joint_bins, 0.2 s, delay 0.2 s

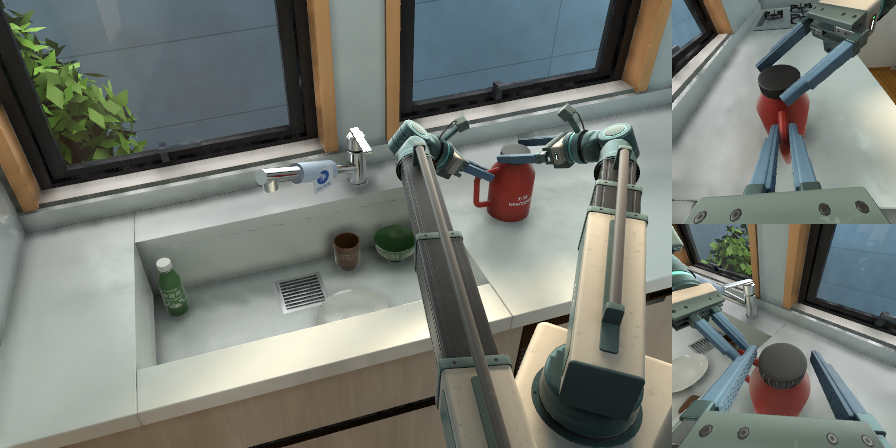R joints 82 70 67 64 -70 99, 332 -758 1014, 88 -22 -41, -24 -97 0, 78. L joints -58 231 216 54 -76 100, 373 -699 974, -53 -62 -58, -76 65 0, 14. Torso joints 623. Camera 72 426 1756, 42 -66 -63, -87 -49 -6

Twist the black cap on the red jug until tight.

125 153 153 125 76 105 122 128 128 128 128 128 128 0 128
